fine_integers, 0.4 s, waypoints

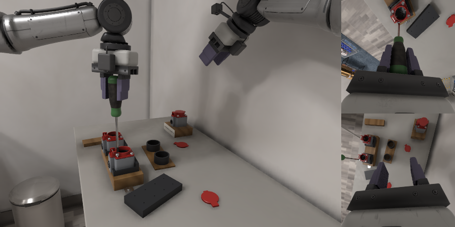R 294 -176 346, 29 60 -74, 91 -42 1, 50. L 84 18 257, -8 0 -100, 4 -100 -1, 29. Base. Camera -353 -271 372, 91 30 -30, 33 -94 4
29384,-17579,34614,-22124,-14126,-8512,4981,8434,1809,25667,-31350,-604,1193,2876,0,0,0

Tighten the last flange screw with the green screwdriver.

29362,-17574,34594,-22128,-14123,-8514,4981,8474,1533,25625,-27693,-15524,1118,0,-7,-21,2
